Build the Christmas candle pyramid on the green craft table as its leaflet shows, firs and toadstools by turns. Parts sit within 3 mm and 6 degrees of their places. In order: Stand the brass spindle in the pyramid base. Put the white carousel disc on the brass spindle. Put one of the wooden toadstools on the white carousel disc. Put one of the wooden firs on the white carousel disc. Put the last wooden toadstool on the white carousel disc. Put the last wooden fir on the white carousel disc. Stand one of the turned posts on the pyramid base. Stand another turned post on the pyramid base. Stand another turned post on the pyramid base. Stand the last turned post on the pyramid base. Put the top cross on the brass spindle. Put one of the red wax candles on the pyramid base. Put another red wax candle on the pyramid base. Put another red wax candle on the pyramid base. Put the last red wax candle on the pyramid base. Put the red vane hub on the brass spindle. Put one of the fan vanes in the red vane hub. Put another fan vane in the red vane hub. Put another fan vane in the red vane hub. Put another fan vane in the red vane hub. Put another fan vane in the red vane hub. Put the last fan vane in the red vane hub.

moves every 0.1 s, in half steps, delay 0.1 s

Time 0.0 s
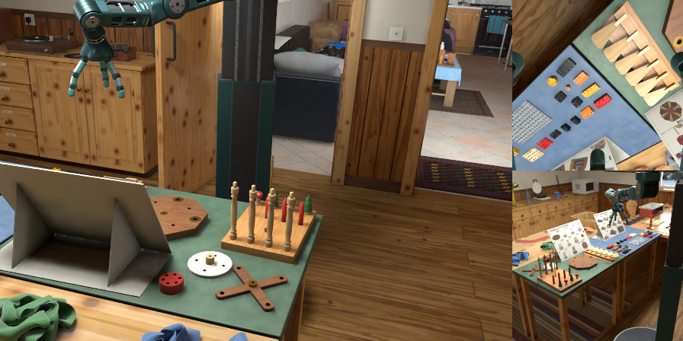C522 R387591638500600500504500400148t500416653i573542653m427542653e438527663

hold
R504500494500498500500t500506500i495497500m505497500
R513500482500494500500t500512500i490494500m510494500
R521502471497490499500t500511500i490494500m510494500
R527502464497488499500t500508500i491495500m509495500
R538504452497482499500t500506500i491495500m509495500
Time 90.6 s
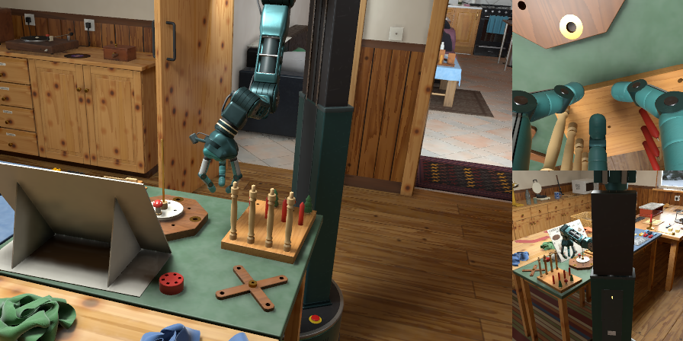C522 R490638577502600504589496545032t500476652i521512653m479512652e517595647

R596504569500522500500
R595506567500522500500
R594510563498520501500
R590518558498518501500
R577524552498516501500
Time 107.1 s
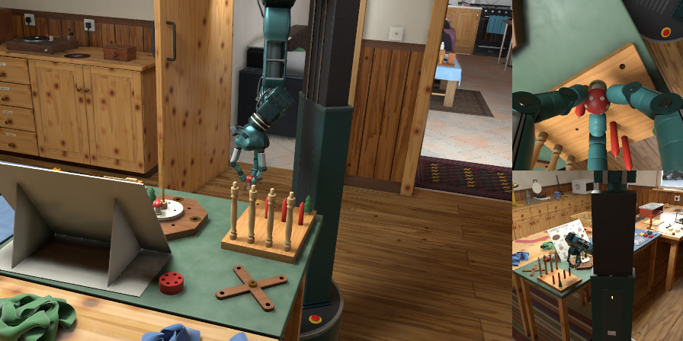C522 R500641598499600493599502514022t500480652i517510652m484509651e521600668

R391494487495508504500
R392498485496506501500
R391500483494506502500
R390500481494508502500
R393502482494508502500
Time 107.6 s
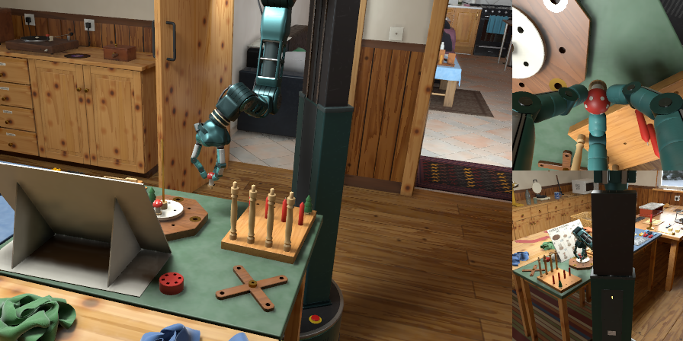C522 R471640595498599490600503508022t500480652i517510652m484509651e514598660

R397506481494506502500
R415514485494504502500
R436520488495504504500
R463526492
R486526497t500512494i486490492m513492493
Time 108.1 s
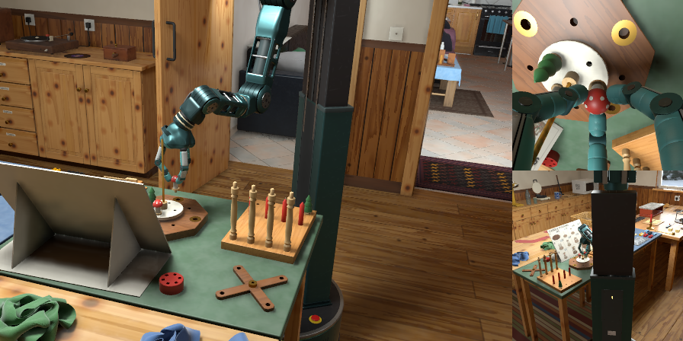C522 R449643591496599486600505503022t500480652i517510652m484509651e505595654

R499518498i486490492m513492493
Ri486490492m513492493
Rt500512495i486490492m513492493
Ri486490492m513492493
R500500500i486490492m513491493
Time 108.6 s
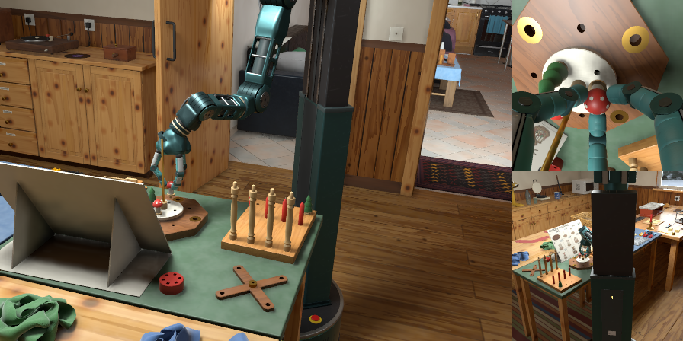C522 R448646591495599486600505503022t500480652i517510652m484509651e506596654

R498504501i486490492
R497508503i486490492
R497510503i486490492
R497510503i486490492m513491493
R496510501i486490492m513491493
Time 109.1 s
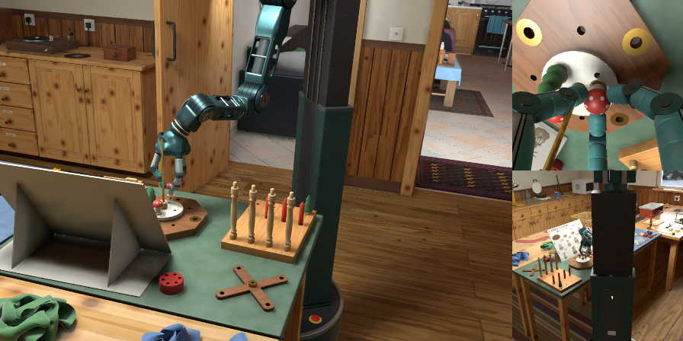C522 R448647591495599486600505503022t500480652i517510652m484509651e505596655

R497510503i486490492m513491493
R497508503499500498500i486490492m513491493
R497508503i486490492m513491493
R496508501i486490492m513491493
R498506501i486490492m513491493
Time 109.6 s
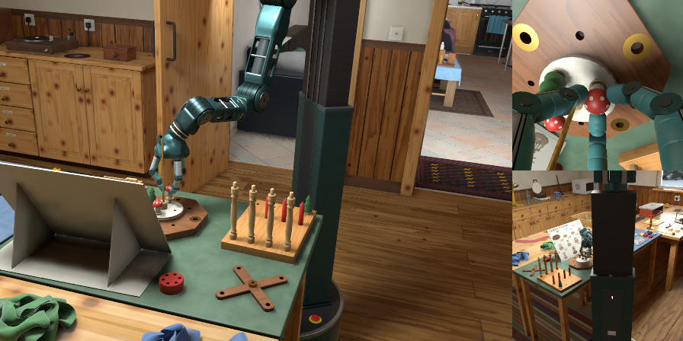C522 R447650592496599485600504503022t500480652i517510652m484509651e505596655

R500506500i486490492m513491493
R500506500t500512494i486490492m513491493
R499508498i486490492m513491493
R499508498i486490492m513491493
Ri486490492m513491493
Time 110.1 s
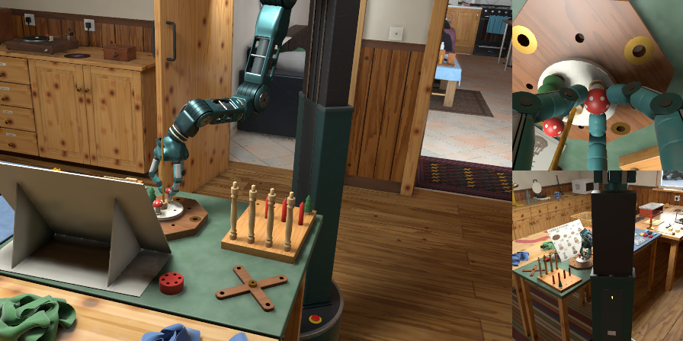C522 R447652592496599485600504503022t500480651i517510652m484509651e505596655

Ri486490492m513491493
Ri486490492m513491493
Ri486490492m513491493
Rt500509496i490492494m510493495
Rt500503499i496497499m503498499
Rt500499500i501500500m499500500
Rt500499500
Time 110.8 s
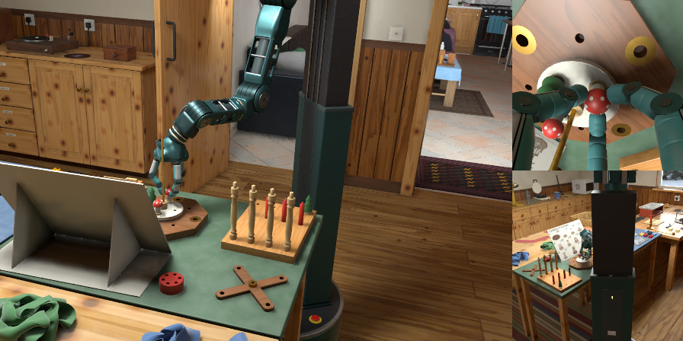C522 R447652592496599485600504503025t500479652i518510652m482510652e505596655

Rt500498500i501501500m499501500
Rt500498500i502501500m498501500
Rt500496500i504502500m496502500
Rt500497500
Rt500498500i503502500m497502500
Rt500499500m498501500
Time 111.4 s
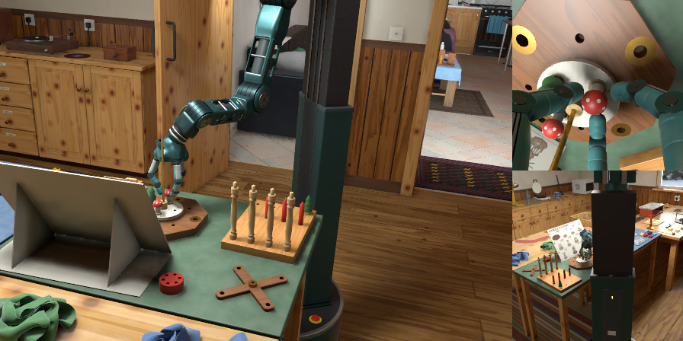C522 R447652592496599485600504503034t500475652i522512652m479512652e505596655

Rt500499500m498501500
Rt500499500
hold
Ri501500500
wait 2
R502480506i499500500
R504460511t500503499i495497498m505497498
R507450512t500501500i498499500m501499500
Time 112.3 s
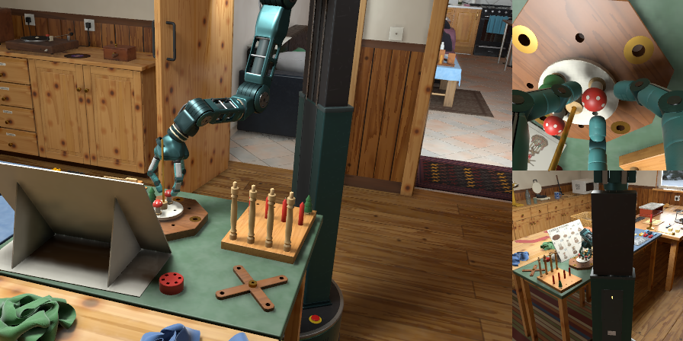C522 R447648593496599485600505503035t500474652i522513652m477513652e506596656

R513454512502500499500t500502500i497499500m502499500
R533464507502498499500t500506498i492496497m507496497
R557474504504494500500t500500501i499500500m501500500
R584484501504492500500t500504499i495497498m505497498
R602488498506490500500t500498501i504503502m497502502
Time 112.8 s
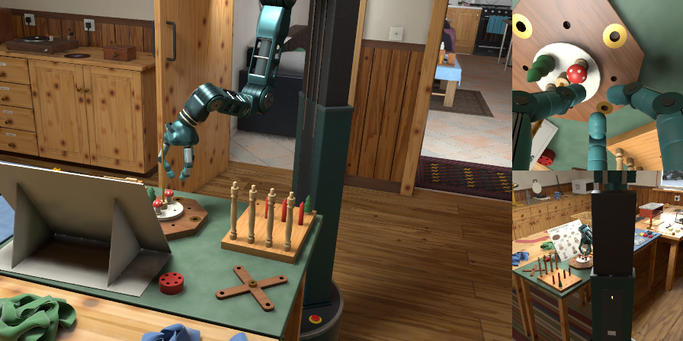C522 R459639595496599487600505506026t500477652i517510651m482510650e511598659

R611492495506488498500t500498501m497502502
R613494494506488498500
R614496496506488498500
R615496493504490499500
R615498493504490499500
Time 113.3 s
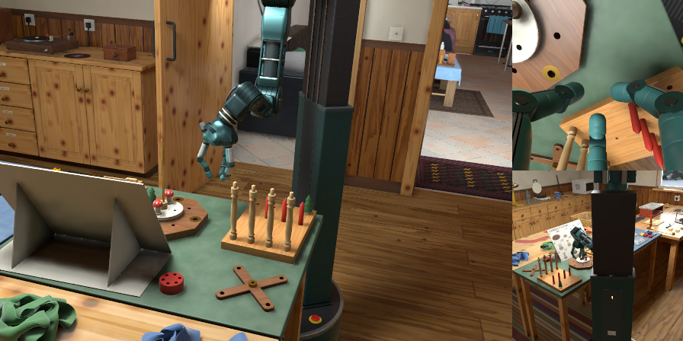C522 R488638593497600491599505516032t500476653i521512652m479512652e519599664

R616500495504488499500
R616502495506488498500
R616504495506488498500
R615506493505488496500
R613506494505488496500
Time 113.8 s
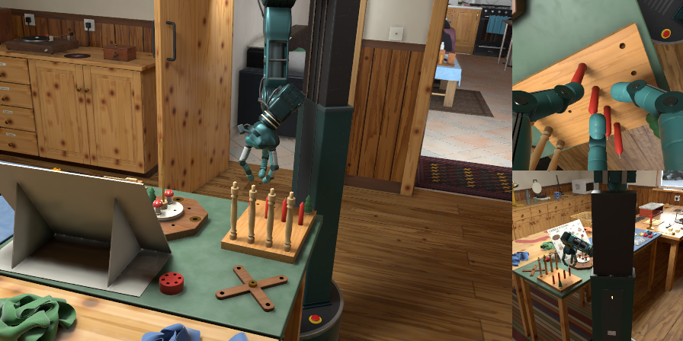C522 R518638592498600495596503527032t500476653i521512652m479512652e525599663

R613508494505488496500
R614510496506488498500
R605514495506490498500
R588520497503492497500
R557526498503494497500
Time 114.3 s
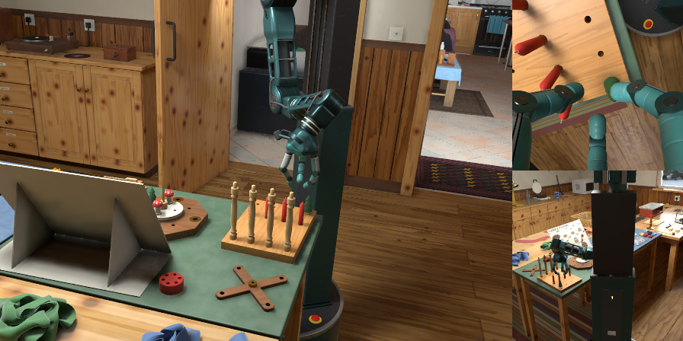C522 R546642591499600499593501536032t500476653i521512652m479512652e533597656

R528528500
R508518499
R502506499
hold
hold
R501520502
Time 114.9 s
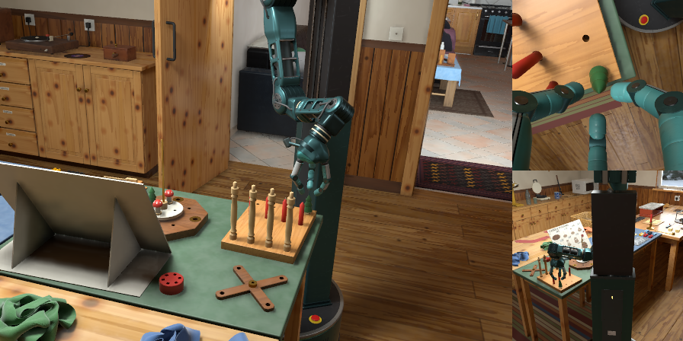C522 R549645591500600500593500537032t500476653i521512652m479512652e534597655

R501540502
R499548503
R501540502500498500500
R501522502
R501508502
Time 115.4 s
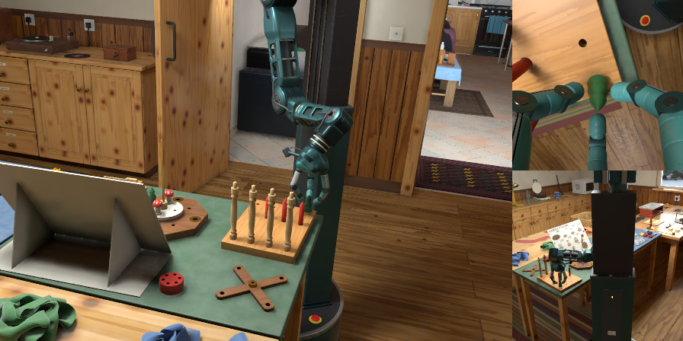C522 R549655592500600500593500538032t500476653i521512652m479512652e534597656

hold
hold
Rt500503500i498499500m502499500
Rt500509500i493496500m507496500
Rt500502499i498499499m502499499
Rt500507497i491495496m509495496
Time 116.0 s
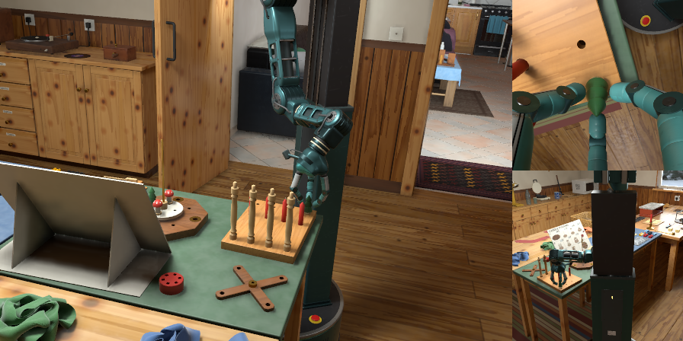C522 R549655592500600500593500538023t500481653i517510652m483510652e534597656

Rt500504500i497498500m503498500
Rt500502501
Rt500498501i501501501m499501501
Rt500507497i491495496m509495496
Rt500513494i484491491m516491491
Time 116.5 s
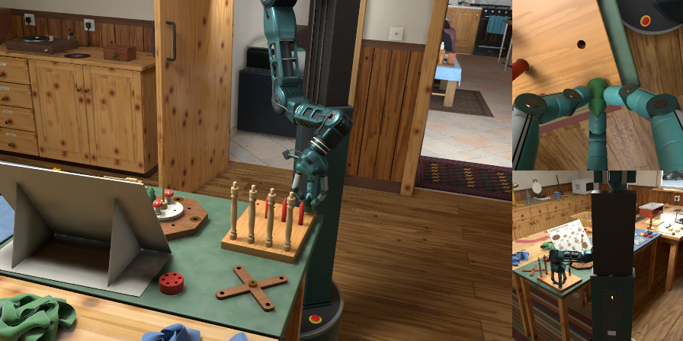C522 R549655592500600500593500538016t500483652i514508652m486508652e534597656

Rt500514493i483490490m517490490
hold
hold
R500480500
R496460500
R478452499
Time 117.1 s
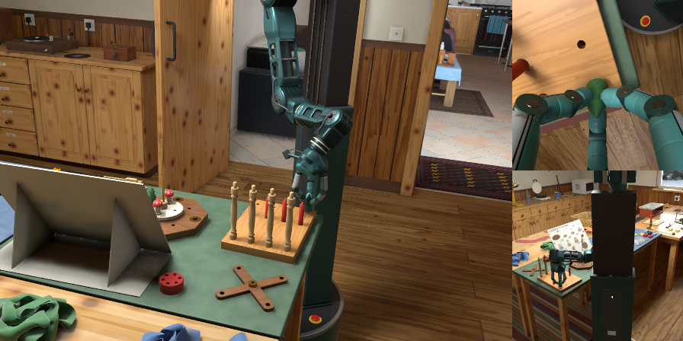C522 R549652592500600500593500538010t500486651i511506651m488507651e534597656

R456454503501500502500
R429454505501500504500
R408452505501500504500
R395454505501502504500i486492492
R393456504502502506500
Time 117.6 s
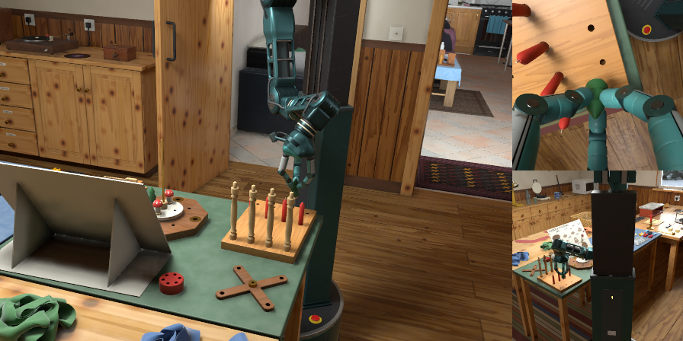C522 R533640593498600500593501538010t500486651i510506650m488507651e528598660

R390460503502500506500
R389464501502500506500
R388472497502500506500
R387480489500500506500
R388494480500500506500
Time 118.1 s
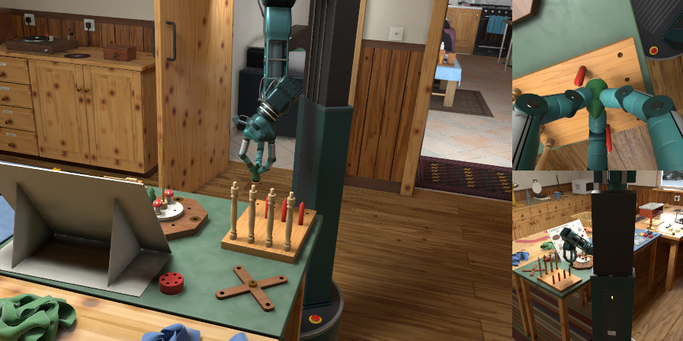C522 R504631593495600502593504537010t500486651i510506651m488507651e521598659

R389508471502500506500
R392518463502500506500
R393526459500500506500
R395530458500500506500
R399532459500500506500i487493492m516489490
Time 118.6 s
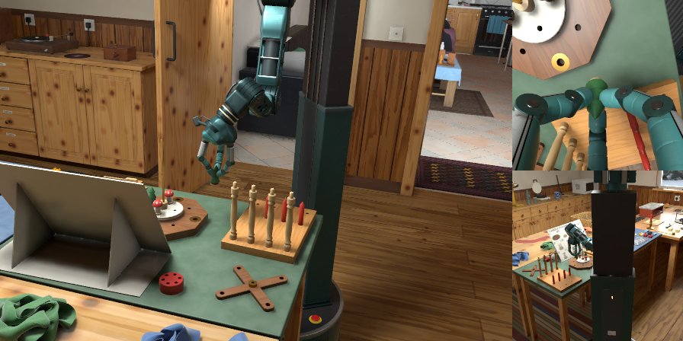C522 R475634585491599504592507537010t500486651i510506651m488507651e513595649

R411534463500500506500
R429538469m516489490
R458538479498500505500m516489490
R484536491i487493492m516489489
R501522497i487493492m516489489
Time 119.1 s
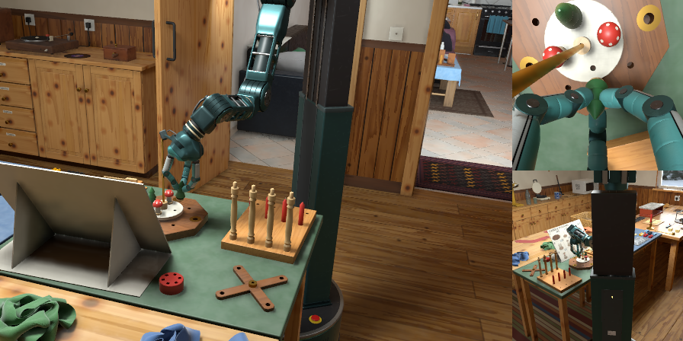C522 R456643578487599505592510537010t500486651i510506651m488507651e506591642

R504508499i487493492m516489489
Ri487493492m516489489
Ri487493492m516489489
Ri487493492m516489489
Ri487493492m516489489
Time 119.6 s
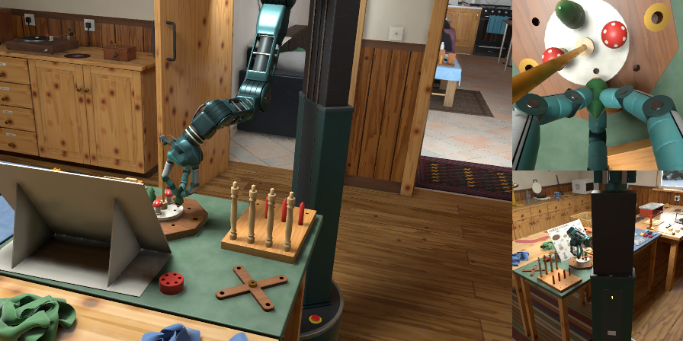C522 R457645577486599504592511537010t500486651i510506651m488507651e507591643

R498502501i487493492m516488489
R497504503t499512494i487494492m516488489
R494506502t499512494i487494492m516488489
R494508502t499512494i487494492m516488489
R493508503t499512494i487494492m516488489
R493508505502500499500t499512494i487494492m516488489
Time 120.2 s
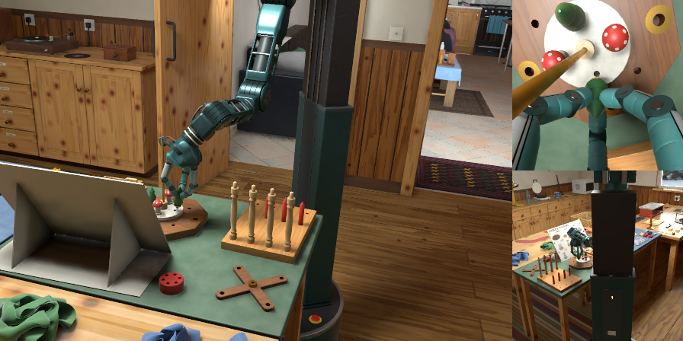C522 R456646578486599504592511537010t500486651i510506651m488507651e506591643

R495508504t499512494i487494492m516488489
R494508502t499512494i487494492m516488489
R494508502t499512494i487494492m516488489
R496506501t499512494i487494492m516488489
R500504500t499512494i487494492m516488489
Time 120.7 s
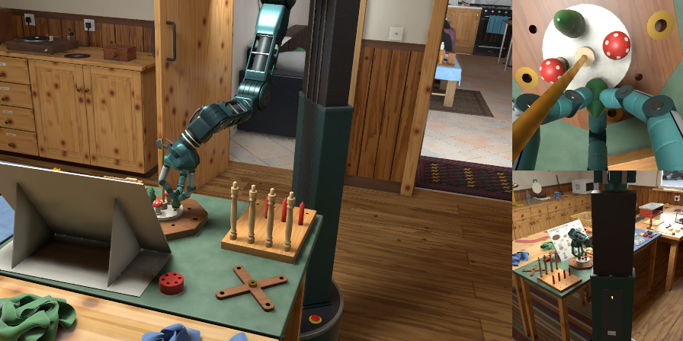C522 R454649579487599505592510537010t500486651i510506651m488507651e505591643

R500506500t499512494i487494492m516487489
R501508502t499512494i487494492m516487489
R501508502t499512494i487494492m516487489
R500508500t499512494i487494492m516487489
R500504500t499512494i487494493m516487489
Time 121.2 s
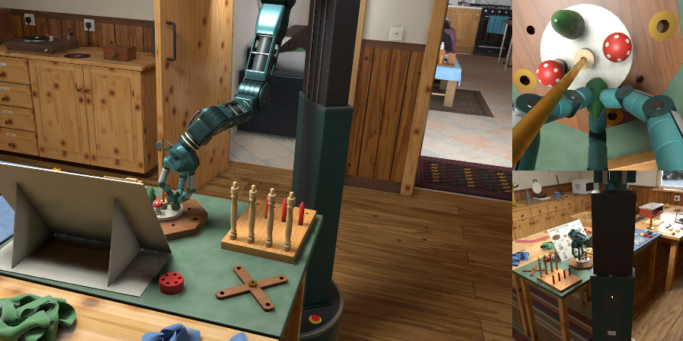C522 R454650579487599505592511537010t500486651i510506651m488507651e505591643

Rt499512494i487494493m516487489
Rt499512494i487494493m516487489
Rt499512494i487494493m516487489
Rt500506497i493497496m508493495
Rt500501500i499500500m501500500
Rt500499500i501500500m499500500
Rt500499500i501501500m499501500
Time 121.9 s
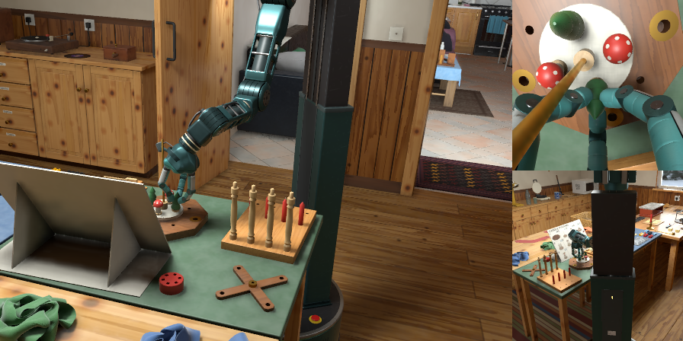C522 R454651579487599505592511537012t500485652i511506651m487508652e505591643

Rt500498499i502501499m499501499
Rt500498500i502501500m498501500
Rt500496500i504502500m497502500
hold
Ri503502500
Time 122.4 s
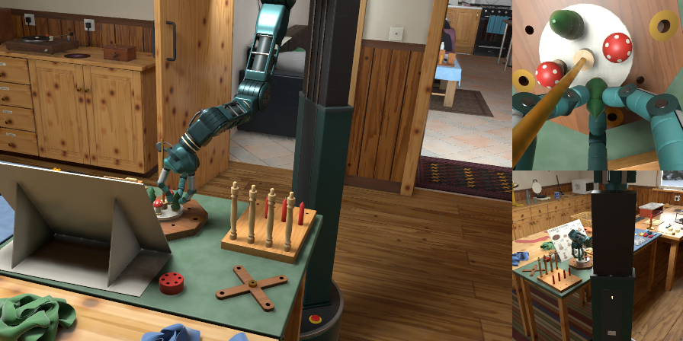C522 R454651579487599505592511537020t500481652i514508651m484509652e505591643

Ri503502501m498501500
Rt500499500i503502501
R500498500t500499501m498501501
Rt500499501i502501501
hold
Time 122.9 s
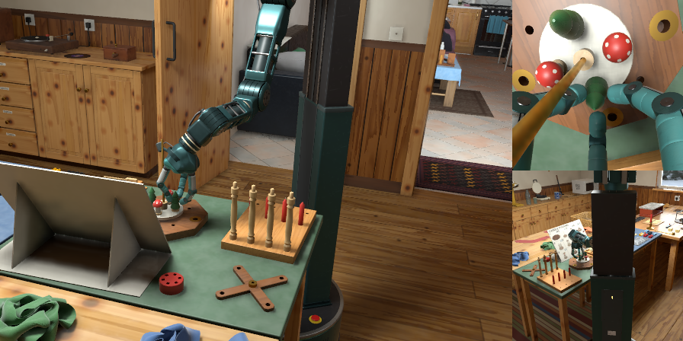C522 R454650579487599505592511537026t500479652i518510652m481511652e505591643

Rt500499500
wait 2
R504480499t500497500i503502500m497502500
R509458497
R513444495
R517442494
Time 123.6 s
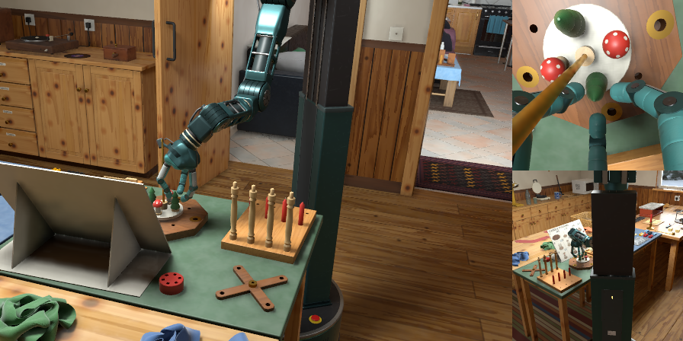C522 R455645578487599505592511537033t500475652i521512652m478512653e506591643

R532440484499506498500
R550438473496512495500
R566440458495518493500
R576442446497522493500
R582446440497522493500
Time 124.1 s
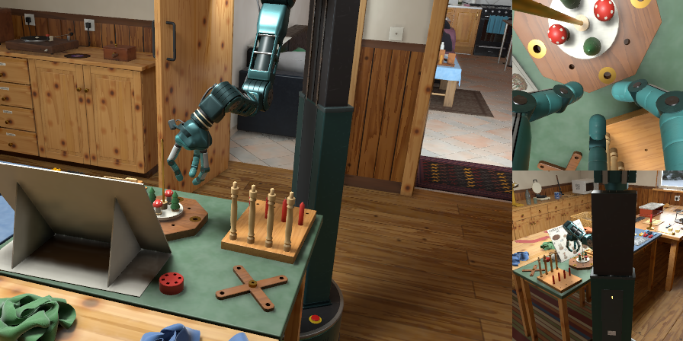C522 R467629571490599503596509528034t500475652i522513652m478513653e509588634

R581448438497522493500
R581454438497522493500
R580458440497520491500
R571474450497516493500
R556490460497514493500
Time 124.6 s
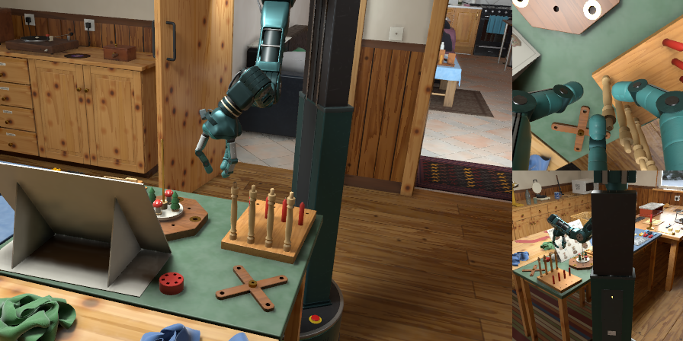C522 R489617555497600501600503509034t500475652i522513652m478513653e516576619

R533510475
R515520488499504496500
R503516497
R500506500
hold
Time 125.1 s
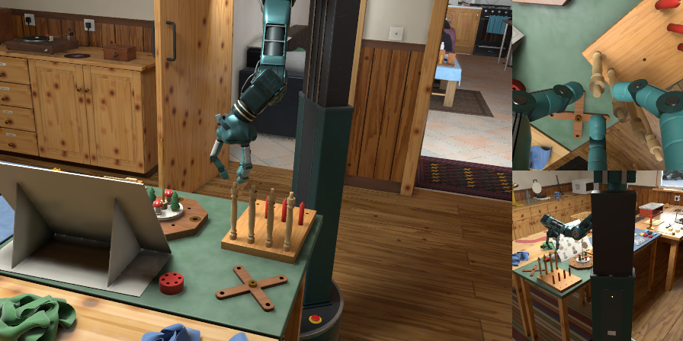C522 R495620551500600500600500504034t500475652i522513652m478513653e517574616

hold
R500520500
R500540500
R500546500
R500538500
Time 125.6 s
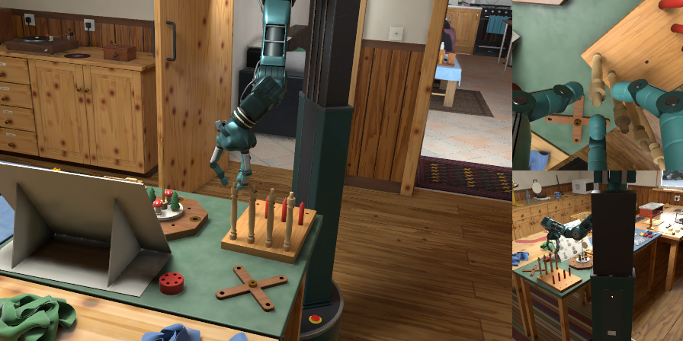C522 R495626551500600500600500504034t500475652i522513652m478513653e517574617

R500522500
hold
R500500500
hold
Rt500503500i498499500m503498500
Rt500505500i493496500m507496500
Rt500505500i496498500m505497500
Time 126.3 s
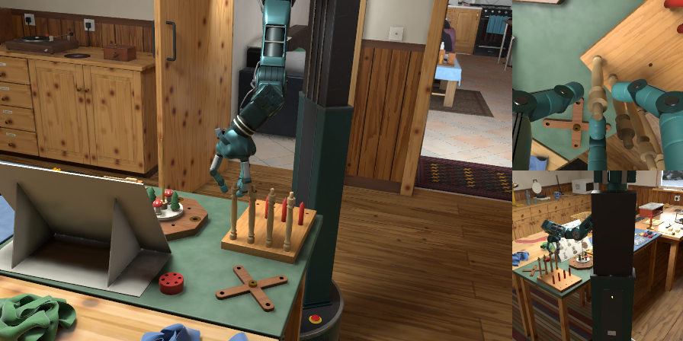C522 R495629551500600500600500504029t500477652i520511652m480511653e517575617

Rt500505500i496497500m505497500
Rt500505500i496498500m504498500
Rt500502499i497498499m503498499
Rt500507497i491495495m510494495
Rt500512494i485491491m516491491
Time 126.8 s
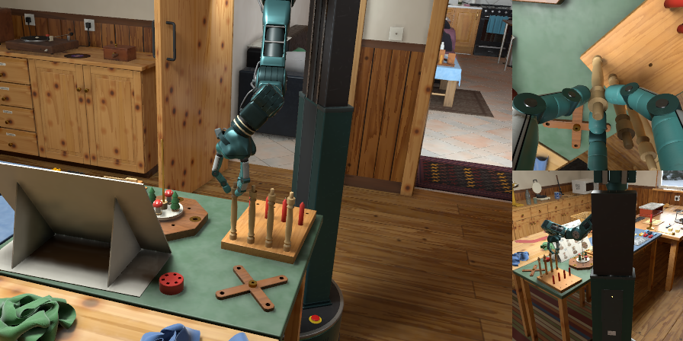C522 R495629551500600500600500504017t500483652i514508652m486508652e517575617

Rt500514493i482490490m518489489
hold
hold
R500480500
R500462500
R492454501
